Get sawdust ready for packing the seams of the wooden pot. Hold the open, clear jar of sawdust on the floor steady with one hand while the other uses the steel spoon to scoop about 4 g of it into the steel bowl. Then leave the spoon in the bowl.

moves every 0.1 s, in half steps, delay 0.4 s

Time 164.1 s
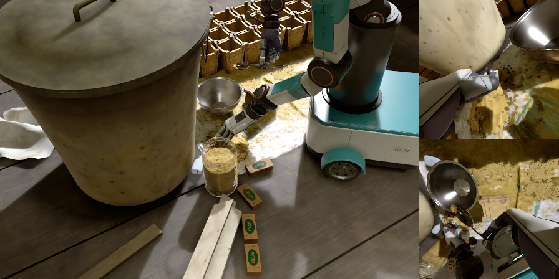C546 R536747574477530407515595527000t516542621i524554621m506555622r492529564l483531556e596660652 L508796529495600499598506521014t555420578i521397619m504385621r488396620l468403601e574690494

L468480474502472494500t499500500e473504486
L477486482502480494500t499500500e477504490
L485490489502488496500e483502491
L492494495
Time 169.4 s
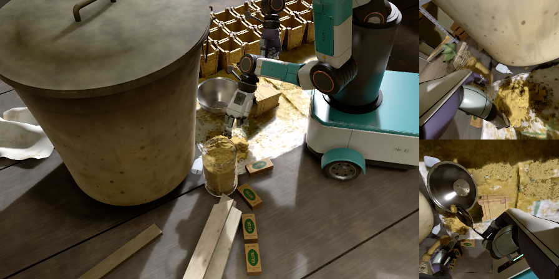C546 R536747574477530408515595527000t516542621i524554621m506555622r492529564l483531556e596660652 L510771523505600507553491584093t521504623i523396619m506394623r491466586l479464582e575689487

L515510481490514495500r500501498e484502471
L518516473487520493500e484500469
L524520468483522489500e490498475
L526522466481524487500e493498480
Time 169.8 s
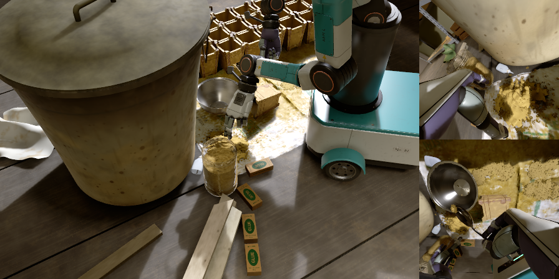C546 R535747574477530407515595527000t516542621i524554621m506555622r492529564l483531556e596660652 L510772523505600507554492584093t515510622i523396619m506394623r491468580l481468573e575689486

L526522466481526489500
L528522466481526489500
L528522466481524487500
L528522466481524489500
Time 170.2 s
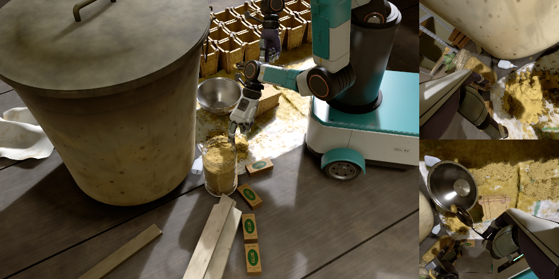C546 R535747574477530407515595527000t516542621i524554621m506555622r492529564l483531556e596660652 L515776516512599493566497575093t515510622i523396619m506395623r491469579l482468571e572689481

L528522466481524489500
L528522466483526487500
L524520468483524489500
L524518472485520491500
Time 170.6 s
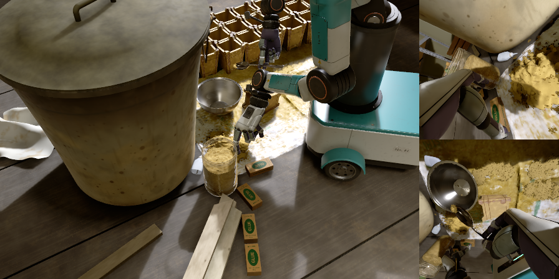C546 R535747574477530407515595527000t516542621i524554621m506555622r492529564l483531556e596660652 L521781508518595476579501561093t515510622i523396619m506395623r491469579l482468571e571689477

L519514479487516493500
L511510485492512495500
L506506494496506496500
hold
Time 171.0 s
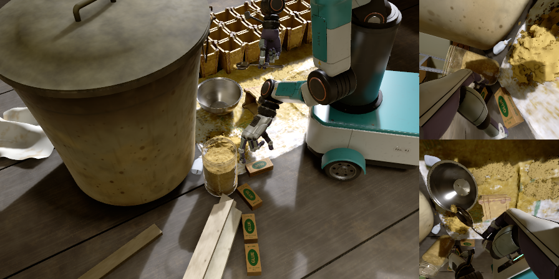C546 R536747574477530407515595527000t516542621i524554621m506555622r492529564l483531556e596660652 L527785500520590462588501547093t515510622i523396619m506395623r491469579l482468571e571688475

hold
hold
L500498498
L500500498
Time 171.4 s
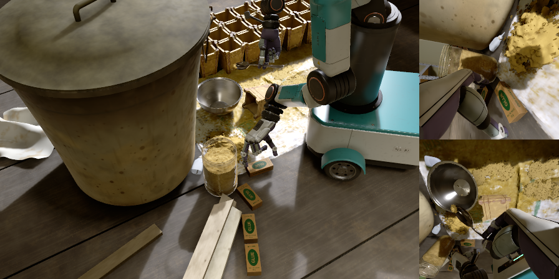C546 R535747574477530407515595527000t516542621i524554621m506555622r492529564l483531556e596660652 L530787497520586454592500539093t515510622i523396619m506395623r491469579l482468571e571688474

L502512498
L500522500
L500526502
L500526502
L498526500
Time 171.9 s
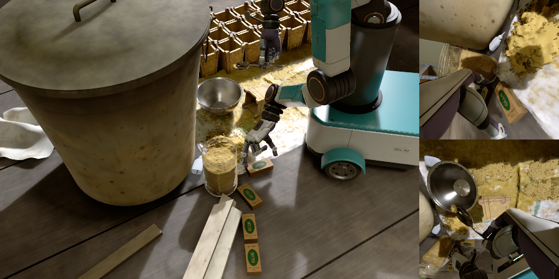C546 R535747574477530407515595527000t516542621i524554621m506555622r492529564l483531556e596660652 L530788497520587454592500539093t515510622i523396619m506395623r491469579l482468571e571688474

L498526500
L500524500
L500520500
hold
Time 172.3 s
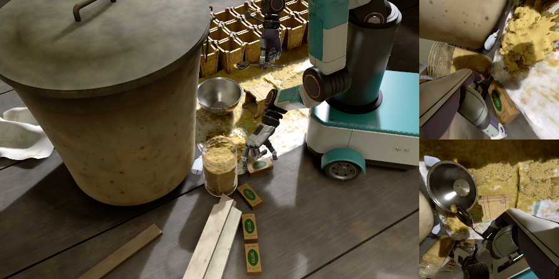C546 R536747574477530408515595527000t516542621i524554621m506555622r492529564l483531556e596660652 L530794497520586454592500539093t515510622i523396619m506395623r491469579l482468571e569689479

L500502500
L500500500
hold
hold
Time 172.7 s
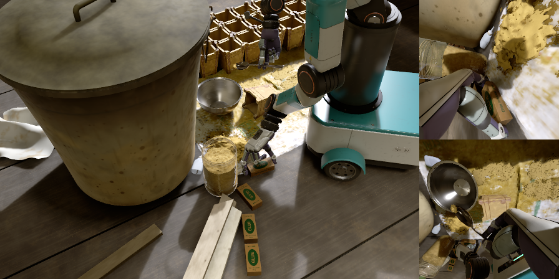C546 R535747574477530407515595527000t516542621i524554621m506555622r492529564l483531556e596660652 L530799497520587454592500539093t515510622i523396619m506395623r491469579l482468571e566690484

hold
L498500500
hold
L498500502
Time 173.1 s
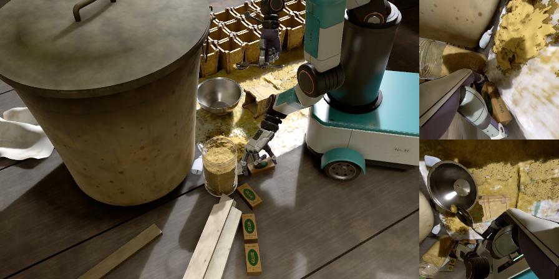C546 R535747574477530407515595527000t516542621i524554621m506555622r492529564l483531556e596660652 L530799497520587454592500539093t515510622i523396619m506395623r491469579l482468571e566690484

hold
hold
hold
hold
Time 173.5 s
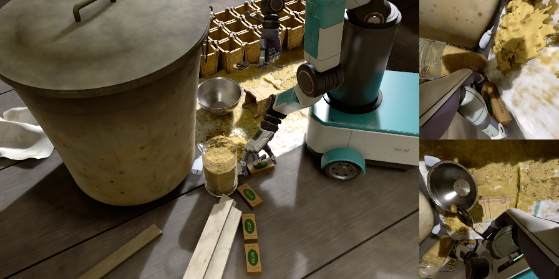C546 R536747574477530407515595527000t516542621i524554621m506555622r492529564l483531556e596660652 L529799497520587454592500539093t515510622i523396619m506395623r491469579l482468571e565690484

hold
hold
hold
Lt500497500i500502501m500503500
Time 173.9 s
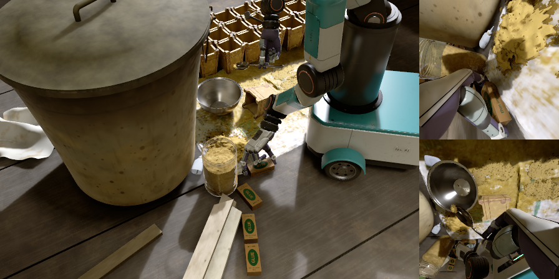C546 R536747574477530407515595527000t516542621i524554621m506555622r492529564l483531556e596660652 L529799497520587454592500539093t515510622i523396619m506395623r491469579l482468571e565690485

Lt500494500i500505502m500507500
Lt500491500i500508503m500509500
Lt500501500i500499500m500505500
Lm500505500
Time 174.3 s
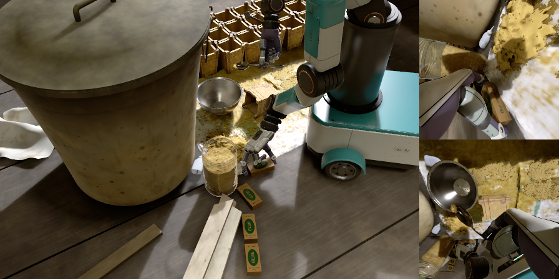C546 R536747574477530407515595527000t516542621i524554621m506555622r492529564l483531556e596660652 L529799497520587454592500539093t515510622i523396619m506395623r491469579l482468571e565690485

Lt500495501i500503501m500501500r500500498l501500499
Lt501489501i500505501m500502500r500501496l502501496
Lm500502500r500501496
Lt500492501m500503500r500501496l502501496
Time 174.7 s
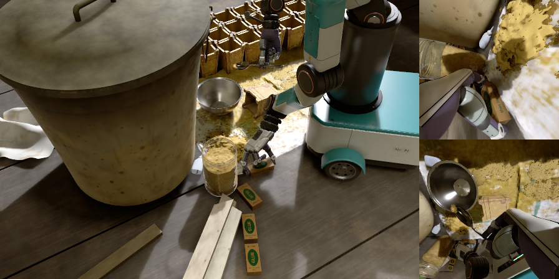C546 R535747574477530407515595527000t516542621i524554621m506555622r492529564l483531556e596660652 L529799497520587454592500539093t515508622i524398620m506403623r491469579l482468571e565690485

Rt503511495m500495498 Li500503501m500505501r500501496l502501496
Lr500501496l501501496
Lr500501496l501500497
Lm500504500r500501496l501500497
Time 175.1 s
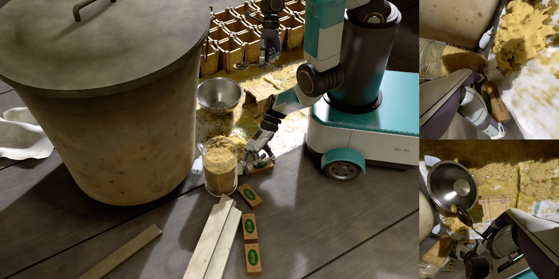C546 R535747574477530407515595527000t516542621i524554621m506555622r492529564l483531556e596660652 L529799497520587454592500539089t515506622i524400620m506403623r492469575l483469567e565690485

Lr500501496
hold
Lm500503500r500500496l500499499
hold
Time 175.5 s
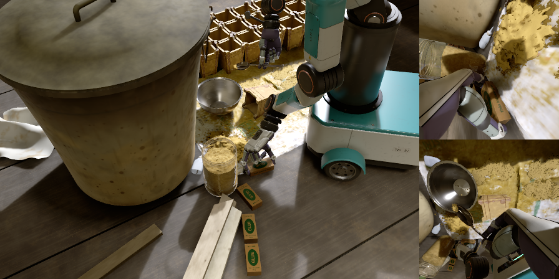C546 R536747574477530407515595527000t517541621i524554621m507555622r492529564l483531556e596660652 L529799497520587454592500539089t515506622i524400620m506404623r492471572l483470563e565690485

hold
L494484500500502500500
L486472503500506500500r500500497l501500500
L482480501500516500500
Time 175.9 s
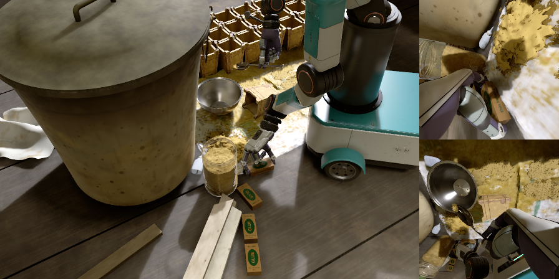C546 R536747574477530407515595527000t517541621i524554621m507554622r492529564l483531556e596660652 L529799497520587454592500539090t515506622i524400620m506404623r492471568l483469560e565690485

L482492503500526500500
L478498502500532500500
L476498504500536500500
L478498502500534500500
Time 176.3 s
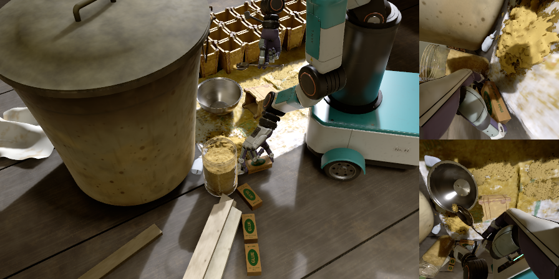C546 R535747574477530407515595527000t517541621i524554621m507554622r492529564l483531556e596660652 L527795497518587453593500536090t515506622i524400620m506404623r492471566l483469559e566690482

L480498501500528502500
L486498501500520502500
L490498501502514500500
L494498500
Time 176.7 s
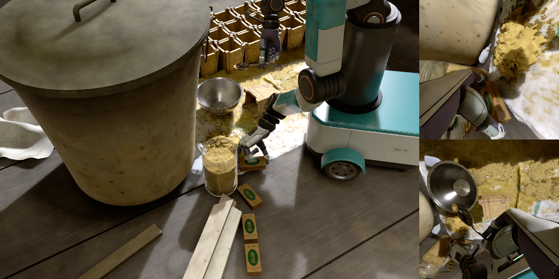C546 R535747574477530407515595527000t517541621i524554621m507554622r492529564l483531556e596660652 L522795498506586450599500511090t515506622i524400620m506404623r492471566l483469558e565689476

L498500502500502500500
hold
hold
L488508507500496500500
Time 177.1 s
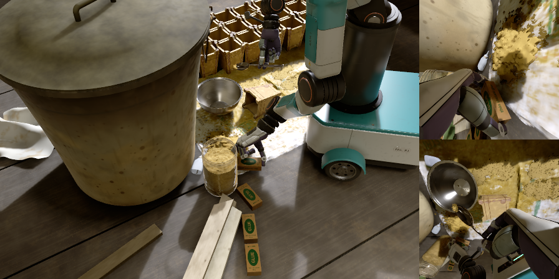C546 R536747574477530407515595527000t517541621i524554621m507554622r492529564l483531556e596660652 L519795498499587450600500497090t515506622i524400620m506404623r492471566l483469558e564689472

L479516514500492500500
L473516514500492500500
L470510508500494500500
L464504505
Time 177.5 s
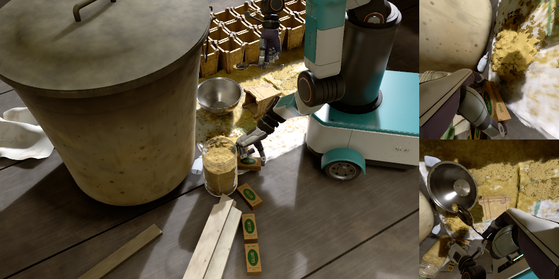C546 R535747574477530407515595527000t517541621i524554621m507554622r492529564l483531556e596660652 L519795498499587450600500497090t515506622i524400620m506404623r492471566l483469558e564689472

L462502503
Rt501511495 L462500501
L462498503
L462500503
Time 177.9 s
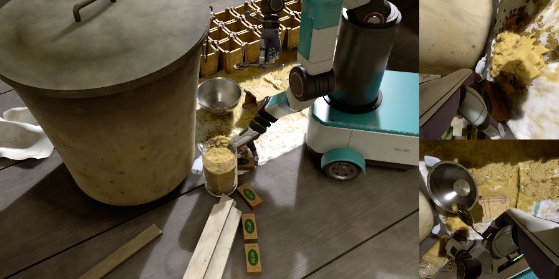C546 R536747574477530407515595527000t517541621i524554621m507554622r492529564l483531556e596660652 L512798501501587450600500502090t515506622i524400620m506404623r492471566l483469558e559690479

L464500505500502500500
L479500510500510500500
L493500515500518500500
L499498518500524500500
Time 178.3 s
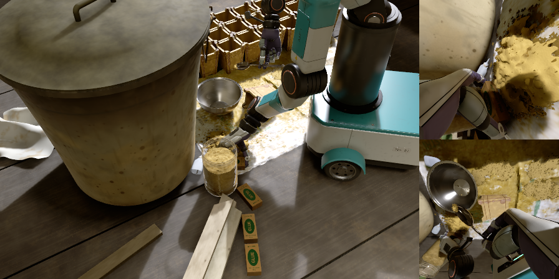C546 R536747574477530408515595527000t517541621i524554621m507554622r492529564l483531556e596660652 L505798501501587450600500502090t515506622i524400620m506404623r492471566l483469558e554690482

L500498522500524500500
L501500518500520500500
L501500512502514500500
hold
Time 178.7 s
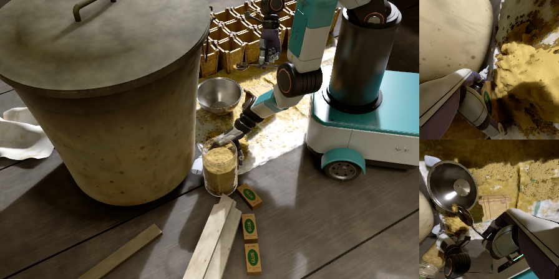C546 R535747574477530407515595527000t517541621i524554621m507554622r492529564l483531556e596660652 L500799503498586450600500495090t515506622i524400620m506404623r492471566l483469558e551690483

hold
hold
Lt500492501i501502500
hold
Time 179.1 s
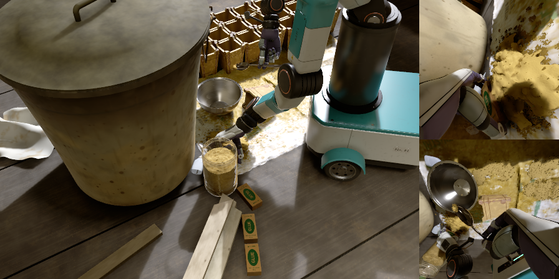C546 R535747574477530407515595527000t517541621i524554621m507554622r492529564l483531556e596660652 L499799507490587451598500480090t515506622i524400620m506404623r492471566l483469558e551690482

hold
hold
Li500501501m499505501
L500498500t500487500i499507502m500508500
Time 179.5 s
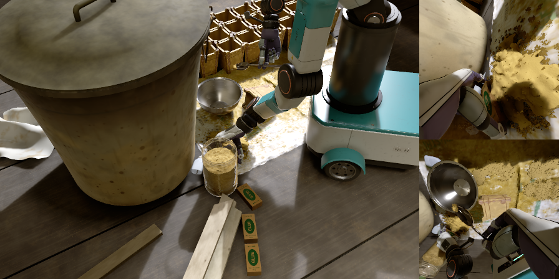C546 R535747574477530407515595527000t517541621i524554621m507554622r492529564l483531556e596660652 L500799507490587451598500480089t515506622i524400620m506404623r492471566l483469558e552690481

hold
hold
hold
L498500502t500487501i500508502m500508500
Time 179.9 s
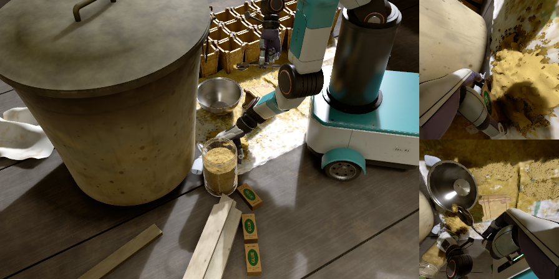C546 R536747574477530407515595527000t517541621i524554621m507554622r492529564l483531556e596660652 L500799507490587451598500480089t515506622i524399620m506404623r492471566l483469558e552690481

hold
hold
hold
hold
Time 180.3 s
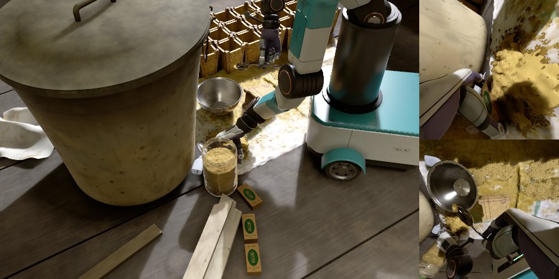C546 R536747574477530407515595527000t517541621i524554621m507554622r492529564l483531556e596660652 L500799507490587451598500480087t515505622i524401620m507404623r492471566l483469558e552690481

hold
hold
hold
hold
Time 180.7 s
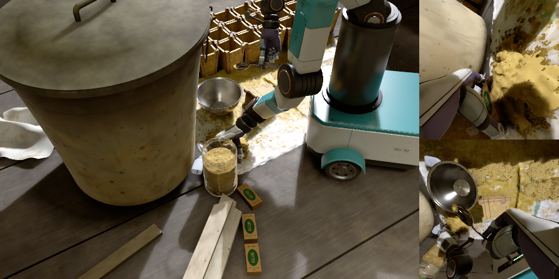C546 R535747574477530407515595527000t517541621i524554621m507554622r492529564l483531556e596660652 L499799507490587451598500480087t515505622i524401620m507405623r492471566l483469558e551690481

hold
hold
hold
hold
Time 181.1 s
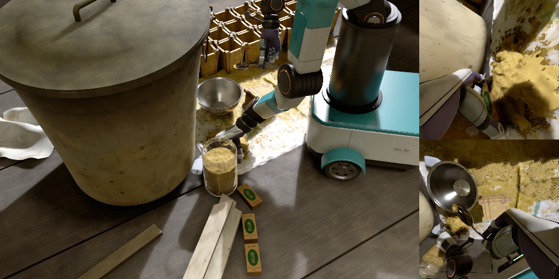C546 R535747574477530407515595527000t517541621i524554621m507554622r492529564l483531556e596660652 L499799507490587451598500480087t515505622i524401620m507405623r492471566l483469558e551690481

hold
hold
hold
hold
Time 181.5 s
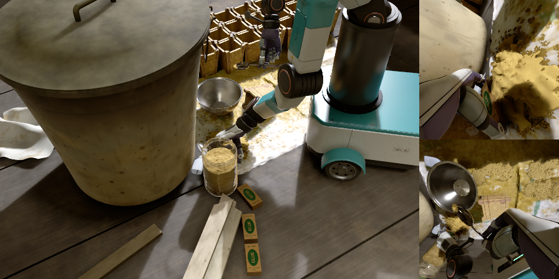C546 R536747574477530408515595527000t517541621i524554621m507554622r492529564l483531556e596660652 L499799507490587451598500479087t515505622i524401620m507405623r492471566l483469558e551690482

hold
hold
hold
hold
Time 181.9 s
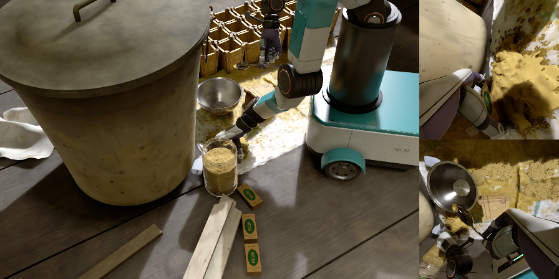C546 R536747574477530408515595527000t517541621i524554621m507554622r492529564l483531556e596660652 L499799507490587451598500480087t515505622i524401620m507405623r492471566l483469558e551690482

hold
hold
hold
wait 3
L502498498
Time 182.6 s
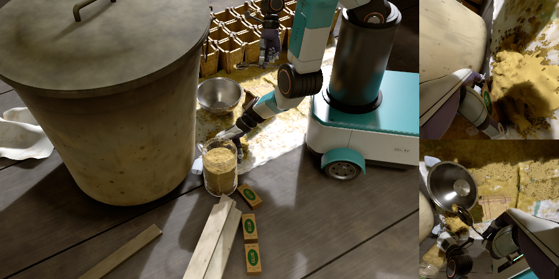C546 R535747574477530407515595527000t517541621i524554621m507554622r492529564l483531556e596660652 L499799507490587451598500480087t515505622i524401620m507405623r492471566l483469558e551690482

hold
hold
hold
hold
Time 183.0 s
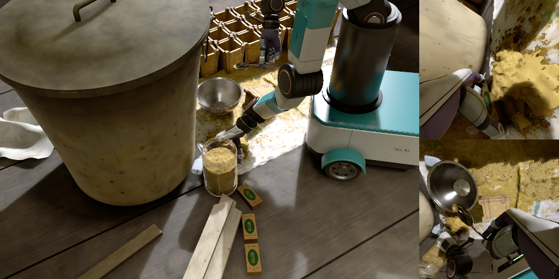C546 R536747574477530407515595527000t517541621i524554621m507554622r492529564l483531556e596660652 L499799507490587451598500480087t515505622i524401620m507405623r492471566l483469558e552690481

L498500502
hold
hold
hold
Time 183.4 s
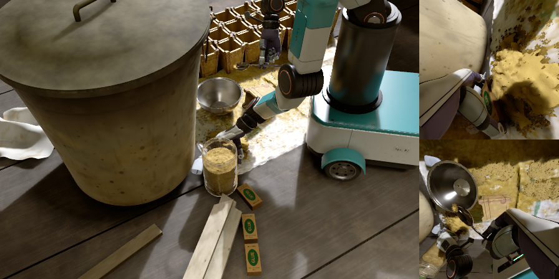C546 R536747574477530407515595527000t517541621i524554621m507554622r492529564l483531556e596660652 L500798507490587451598500480087t515505622i524401620m507405623r492471566l483469558e552690481

hold
hold
hold
hold
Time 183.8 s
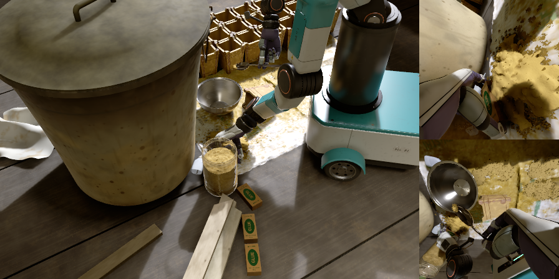C546 R535747574477530407515595527000t517541621i524554621m507554622r492529564l483531556e596660652 L499799507490587451598500480087t515505622i524401620m507405623r492471566l483469558e551690481

hold
hold
hold
hold
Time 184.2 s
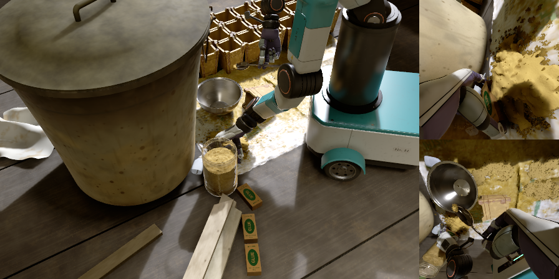C546 R536747574477530408515595527000t517541621i524554621m507554622r492529564l483531556e596660652 L499799507490587451598500480087t515505622i524401620m507405623r492471566l483469558e551690482

hold
hold
hold
hold
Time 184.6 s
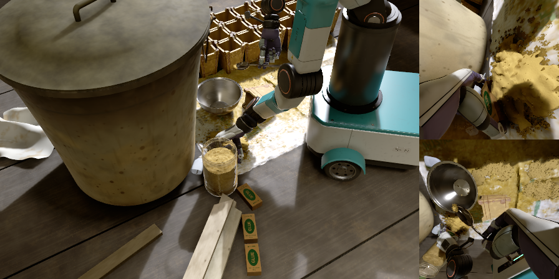C546 R536747574477530408515595527000t517541621i524554621m507554622r492529564l483531556e596660652 L499799507490587451598500480087t515505622i524401620m507405623r492471566l483469558e551690482

hold
hold
hold
hold
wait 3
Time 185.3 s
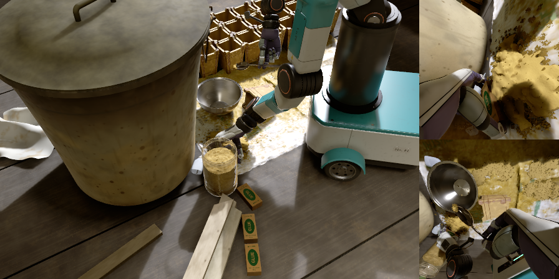C546 R535747574477530407515595527000t517541621i524554621m507554622r492529564l483531556e596660652 L499799507490587451598500480087t515505622i524401620m507405623r492471566l483469558e551690482

hold
L500498500
hold
hold
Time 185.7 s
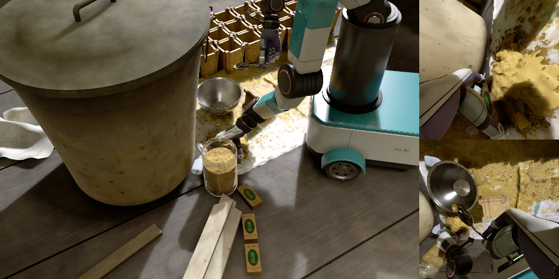C546 R536747574477530407515595527000t517541621i524554621m507554622r492529564l483531556e596660652 L499799507490587451598500480087t515505622i524401620m507405623r492471566l483469558e552690481

hold
hold
hold
Lt500487501i499507502
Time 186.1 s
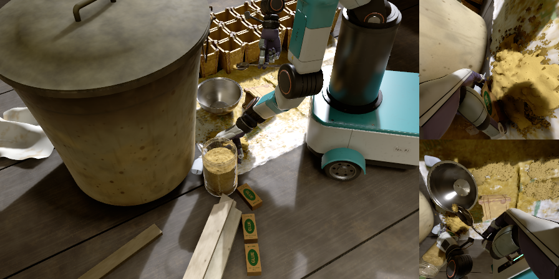C546 R535747574477530407515595527000t517541621i524554621m507554622r492529564l483531556e596660652 L499798507490587451598500480087t515505622i524401620m507405623r492471566l483469558e552690481

Lt500492501i499504501m500503501r499499502l500500502
Lt500500501i499499500m500495501r500500505l500500505
Lt500504500i500497499m500491500r499498509l499499510
Lt500504500i500496499m500491499r499499506l500499507
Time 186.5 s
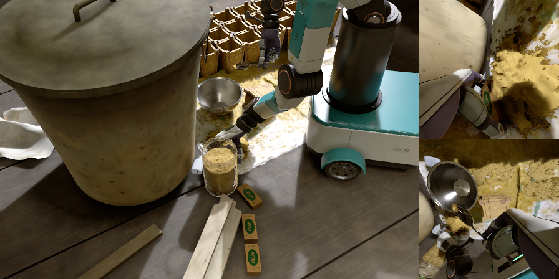C546 R535747574477530407515595527000t517541621i524554621m507554622r492529564l483531556e596660652 L499798507490587451598500480087t515505622i524401620m507405623r492471566l483469558e552690481

Lt501503500r499498505
L500500500r500499503l500499502
Lt500499500l500499502
L500500498t500499500l500499502
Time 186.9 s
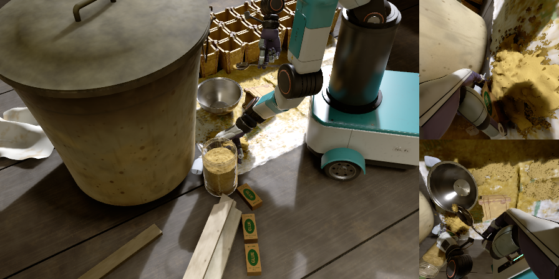C546 R535747574477530407515595527000t517541621i524554621m507554622r492529564l483531556e596660652 L499799507490587451598500480093t514508622i524398620m507400624r492471572l483469563e551690481

Ll500500503
L500496498l500500502
L500478500e500496476
R500500496 L502460500e507494457
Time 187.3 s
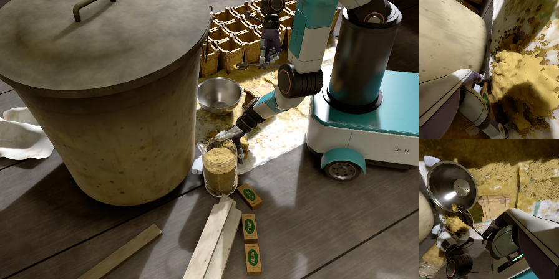C546 R536747574477530407515595527000t517541621i524554621m507554622r492529564l483531556e596660652 L499799507490587451598500480093t515511622i524396619m507395622r491469577l482468568e551690482

R495506480502504498500 L506450500e516492449
R489516461502510496500 L518446497502504500500e522490442
R484524439504514494500 L545450491506510500500
R478530423505516492500 L573458483510514497500
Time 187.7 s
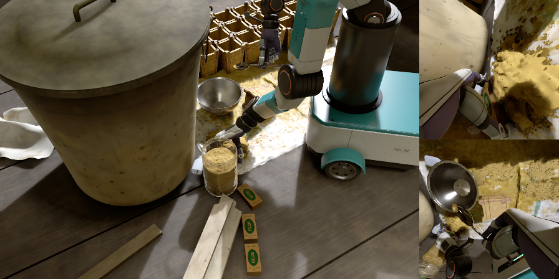C546 R535747574477530407515595527000t517541621i524554621m507554622r492529564l483531556e596660652 L499797507490587451598500480093t515510622i524396619m507395622r491469578l482468570e552690479

R474532416505518492500e494564422 L587464478512518497500i500501500
R474534412505518492500e492560414 L588466472514520495500
R474534410505518492500t500511495i498493498e493556406 L579470456516524493500
R474534412505520492500e493550400 L562474442517528491500
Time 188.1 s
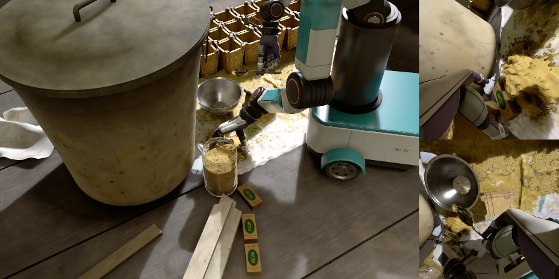C546 R533750566472532409520594527000t517541621i524554621m507554622r492529564l483531556e596667645 L504786506489588454597500476093t515510622i524396619m507395622r491469578l482468570e557687466

R472534414505520492500e500544386 L541484429519528489500
R472540418507518491500e511538367 L521488422519528487500
R480558437511514491500e499528376 L512492419517528487500
R487576465517508491500 L508494417517528487500
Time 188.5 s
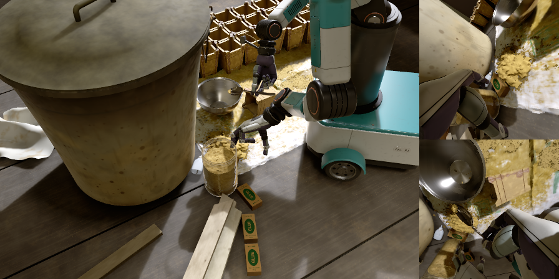C546 R527758547463537415530592527000t517541621i524555621m507554622r492529564l483531556e594681626 L522778500486593465592499462093t515510622i524397619m507395622r491469578l482468570e565678446

R494584496522500492500 L506494415517528487500
R499586516522496492500 L504494417517528489500e477448462
R501578518516496495500 L507496425515526489500e464458472
R501564510510498497500 L505498435513522489500e451468483
